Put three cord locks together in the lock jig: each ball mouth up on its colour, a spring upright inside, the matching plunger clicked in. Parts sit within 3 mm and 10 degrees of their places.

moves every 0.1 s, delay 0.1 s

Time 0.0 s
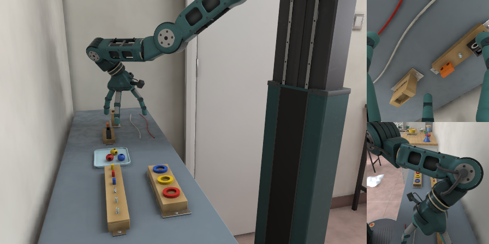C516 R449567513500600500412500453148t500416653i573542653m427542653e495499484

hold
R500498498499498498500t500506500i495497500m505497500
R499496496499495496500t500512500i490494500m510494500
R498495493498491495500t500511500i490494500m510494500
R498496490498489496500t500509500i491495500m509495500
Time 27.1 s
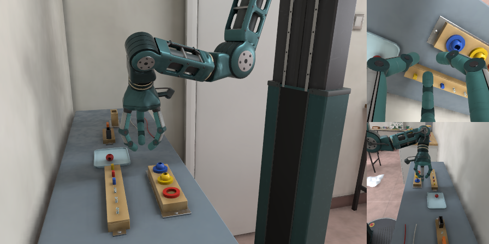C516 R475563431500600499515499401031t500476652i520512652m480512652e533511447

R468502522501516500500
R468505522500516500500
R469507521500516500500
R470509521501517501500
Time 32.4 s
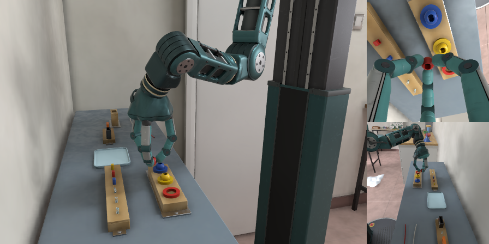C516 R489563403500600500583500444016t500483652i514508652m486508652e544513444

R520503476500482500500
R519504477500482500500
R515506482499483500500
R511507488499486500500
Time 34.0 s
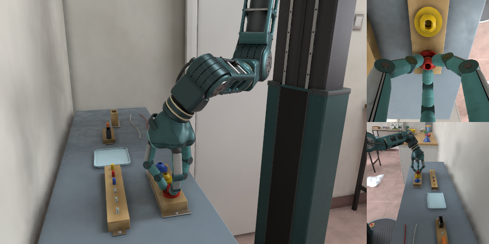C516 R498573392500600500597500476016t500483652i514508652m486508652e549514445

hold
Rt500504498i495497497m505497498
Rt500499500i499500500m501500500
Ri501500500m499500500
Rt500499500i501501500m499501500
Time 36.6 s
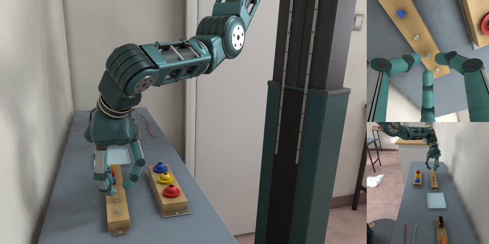C516 R470569384500600500571500430026t500479652i518511653m482510653e525498421

R500500501
R500500501
hold
R500501500t500503500i497498500m503498500
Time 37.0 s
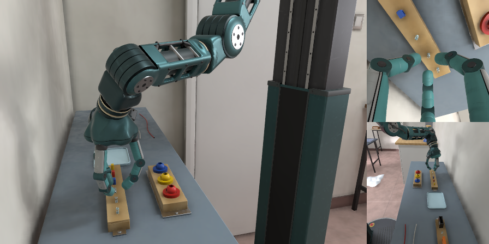C516 R470568384500600500571500430026t500479652i518511653m482510653e525498421

R500505500t500502500i497498499m503498499
R500509500t500505498i493496497m507496497
R500511500t500501500i499499500m501499500
R500510500t500503499i496498499m503498499
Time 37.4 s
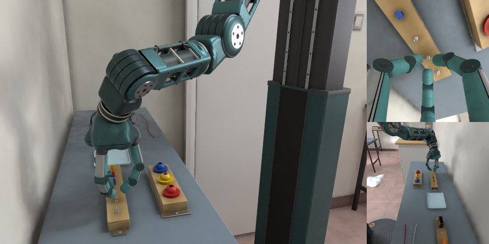C516 R470572384500600500571500430015t500483651i513508651m487508651e524497421

R500509500t500500501i501501501m498501501
R500508500t500501500i498499500m502499500
R500505500t500499501i502501501m498501501
hold
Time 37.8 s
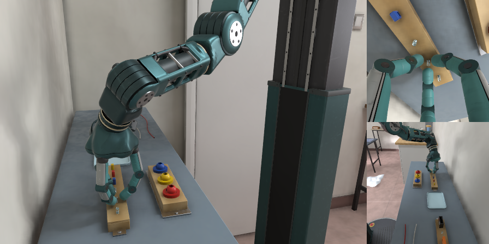C516 R470575384500600500571500430015t500483652i513508652m487508652e523496420

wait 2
Rt500505500i496498500m504498500
hold
Rt500505500i496498500m504498500
Rt500505500i496498500m504498500
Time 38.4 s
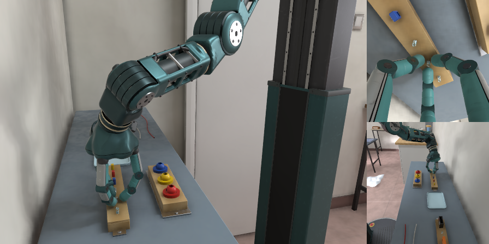C516 R470575384500600500571500430012t500486653i512507652m488507652e523496420

Rt500505500i496498500m504498500
Rt500505500i496497500m504497500
Rt500501500i498499500m501500500
Rt500503498i495497497m505497497
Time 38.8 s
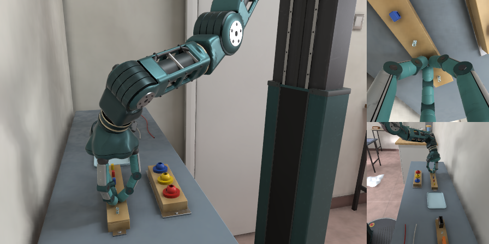C516 R470575384500600500571500430003t500491653i509505653m491505653e523496420

Rt500505497i494497496m506496496
hold
R500498500
R500493500
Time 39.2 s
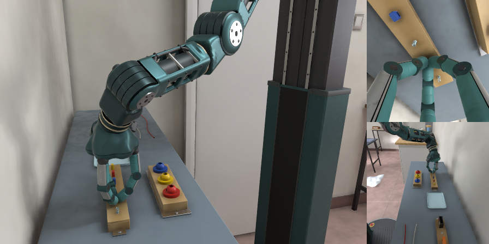C516 R470575384500600500571500430002t500492653i508505652m492505653e523496420

R501487503
R504479507
R509477516
R515479527
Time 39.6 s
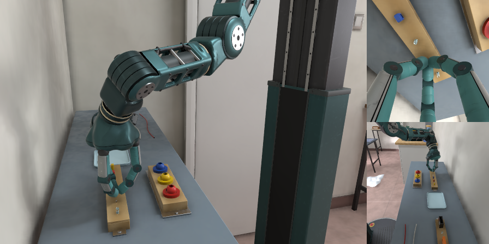C516 R471570386500600500571500430002t500492653i508505652m492505653e526499423

R520485536
R522491540
R522496541
R522498541
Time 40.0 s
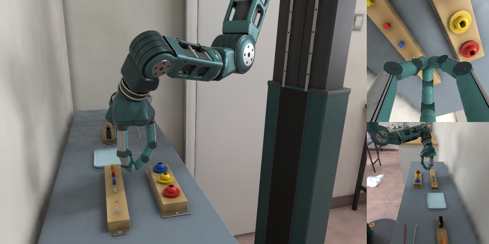C516 R480563401499600500571500430002t500492653i508505652m492505653e538511440

R521500538
R519502535
R516504528
R511506519
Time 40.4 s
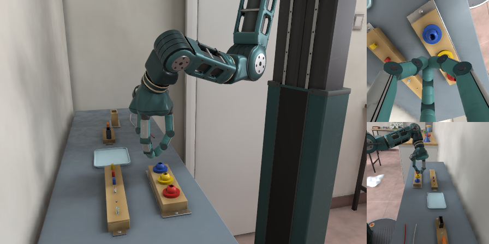C516 R487563415499600500571500430002t500492653i508505652m492505653e546514449

R505505510
R502503504
hold
hold
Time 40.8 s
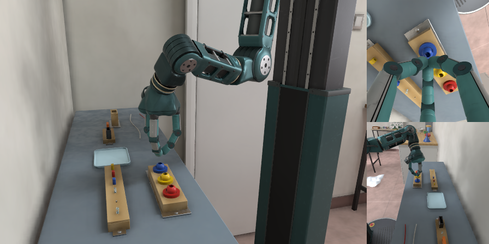C516 R490564421500600500571500430002t500492653i508505652m492505653e550515454

R500500500
R500503501
R499507501
R499511501
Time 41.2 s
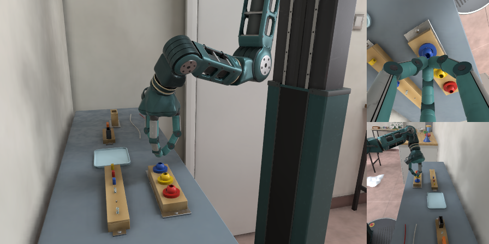C516 R490566421500600500571500430002t500492653i508505652m492505653e550515454

R499512500
R500510500
R500507500
R500504500
